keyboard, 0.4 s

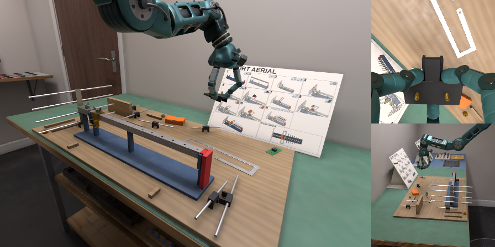R 120 137 603, -3 100 1, -98 -3 18, 41, tips 0 -22 148, 18 11 148, -37 22 153. Base. Camera 315, 2 38 93, 100 -5 0

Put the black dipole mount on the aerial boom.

> a107 f7 s3 q11 j3 x15 index -1 0 0
